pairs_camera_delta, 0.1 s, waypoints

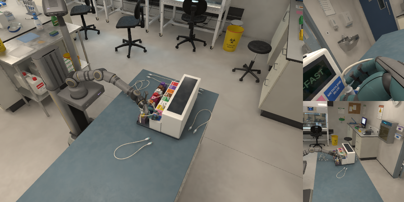R 40 96 1247, 93 37 7, -23 70 -67, 19, tips 13 24 105, 20 55 106, 6 55 105. Base. Camera 1977, -1 -69 -72

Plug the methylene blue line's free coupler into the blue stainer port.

position x=+0 y=+0 z=+0 rotation rx=+0.1 ry=-0.2 rz=+0.2 grip=-10 thumb thumb_x=+0 thumb_y=+4 thumb_z=+0 index index_x=+0 index_y=-6 index_z=+0 middle middle_x=+0 middle_y=-5 middle_z=+0 | base forward=+1 left=+0 turn_left=+0.0
